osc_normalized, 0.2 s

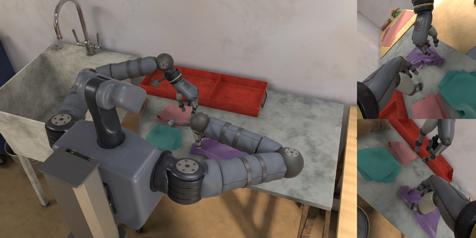R 413 -94 77, -4 -1 -100, 94 35 -4, 17, tips 15 24 124, 15 69 125, 6 43 74, -10 40 66, -21 39 59. L 510 6 127, 0 0 -100, 4 100 0, 14, tips 15 -26 124, 15 -67 125, 7 -44 75, -10 -40 66, -21 -39 60. Base. Camera -476 -555 1141, 62 38 -68, 48 -88 -6

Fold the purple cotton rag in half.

[0.018, -0.058, 0.046, 0.000, -0.001, 0.076, 0.67, -0.001, 0.007, 0.000, 0.000, 0.000, 0.000, 0.000, 0.000, 0.000, 0.000, 0.000, 0.000, 0.000, 0.000, 0.000, 0.000, 0.000, 0.000, 0.000, 0.000, 0.000, 0.70, 0.000, 0.000, 0.000, 0.000, 0.000, 0.000, 0.000, 0.000, 0.000, 0.000, 0.000, 0.000, 0.000, 0.000, 0.000, 0.000, 0.000, 0.000]
